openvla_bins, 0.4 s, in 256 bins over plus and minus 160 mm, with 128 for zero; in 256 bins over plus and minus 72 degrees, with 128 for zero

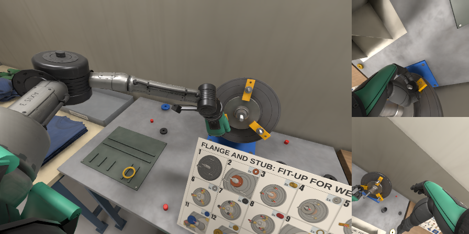R 336 -190 190, 1 76 65, 43 -59 69, 96, tips 15 -12 123, 21 106 124, 4 106 125, -13 107 122, -28 104 102. L 158 15 596, 38 -21 90, -15 -97 -16, 34, tips 24 -22 124, 24 -71 126, 5 -71 126, -10 -42 56, -22 -41 51. Base. Head 26 39. Camera 575, -1 -76 -65

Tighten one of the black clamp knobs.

128 128 128 128 128 128 255 128 128 128 128 128 128 128 128 128 128 128 128 128 128 128 128 129 128 114 136 95 133 122 134 128 128 121 127 129 121 128 128 130 133 128 130 132 128 128 128 128 128
